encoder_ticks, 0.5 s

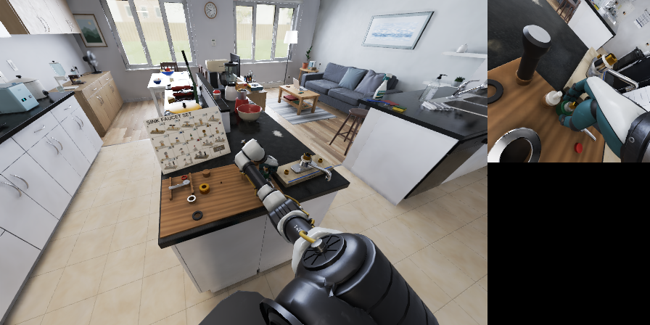R joints 30 31 68 -10 -98 83, 452 -582 39, 0 0 -100, -17 -98 0, 29, tips 15 23 125, 23 67 126, 6 68 125, -10 40 66, -22 39 60. Torso joints 419. Base. Head -42 38. Camera 58 -63 624, 58 -52 -63, -67 -74 0
2388,2404,2825,1933,936,2988,29,15,23,125,23,67,126,6,68,125,-10,40,66,-22,39,60,419,0,0,2048,1570,2485

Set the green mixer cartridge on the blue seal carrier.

2388,2404,2825,1933,936,2988,10,17,46,118,23,55,122,6,57,122,-10,40,63,-21,39,57,419,0,0,2048,1570,2485
